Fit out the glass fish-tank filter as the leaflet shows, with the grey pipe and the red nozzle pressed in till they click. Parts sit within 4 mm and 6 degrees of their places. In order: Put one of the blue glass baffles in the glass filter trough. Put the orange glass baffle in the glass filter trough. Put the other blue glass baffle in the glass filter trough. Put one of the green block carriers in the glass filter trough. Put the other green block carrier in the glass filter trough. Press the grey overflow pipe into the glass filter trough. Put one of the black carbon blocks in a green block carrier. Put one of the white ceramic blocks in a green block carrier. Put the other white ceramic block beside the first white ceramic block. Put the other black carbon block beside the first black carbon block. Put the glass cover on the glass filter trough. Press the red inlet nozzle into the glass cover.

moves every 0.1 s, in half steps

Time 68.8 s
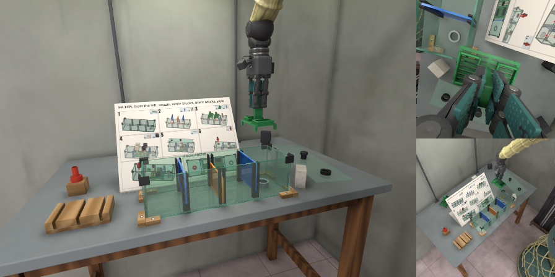C516 R544526433500600500475500597011e570379357

R459492404
R451498406
R446508414
R441514421
R436516424e461500460
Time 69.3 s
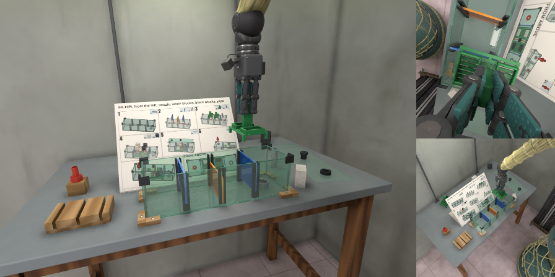C516 R529527409500600501474500597011e562375341

R436520428498498501500e456506468
R439526438e459508480
R456530459e469510499
R474528478
R488516491
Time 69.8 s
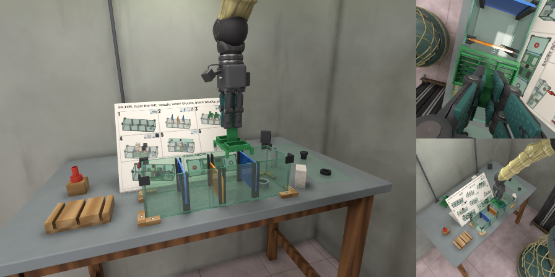C516 R517534397500600500474500596011e552377336

hold
R499500498
hold
hold
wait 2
R501500502
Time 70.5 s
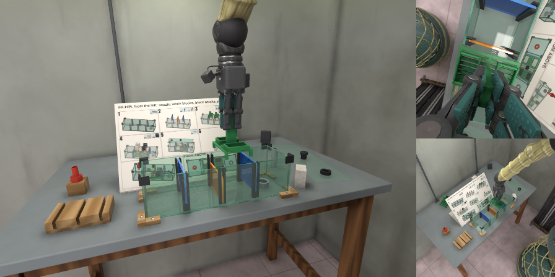C516 R517534397500600500473500596011e552377337

hold
hold
hold
hold
R501514502
